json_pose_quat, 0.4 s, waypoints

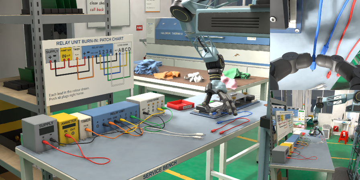R 571 -365 47, -29 26 -92, -95 -23 23, 4, tips 0 -17 158, 30 94 177, 0 11 160, -30 94 177. Base. Camera -629 1091 571, 78 -59 -21, -61 -79 -1
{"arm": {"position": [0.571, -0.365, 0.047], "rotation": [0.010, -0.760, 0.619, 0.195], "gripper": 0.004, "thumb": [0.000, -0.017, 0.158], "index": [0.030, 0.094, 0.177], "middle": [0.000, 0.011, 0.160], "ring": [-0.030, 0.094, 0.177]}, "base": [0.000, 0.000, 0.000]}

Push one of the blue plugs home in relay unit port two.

{"arm": {"position": [0.573, -0.357, 0.086], "rotation": [-0.002, -0.797, 0.572, 0.196], "gripper": 0.000, "thumb": [0.000, -0.011, 0.155], "middle": [0.000, 0.002, 0.156], "ring": [-0.030, 0.093, 0.177]}}
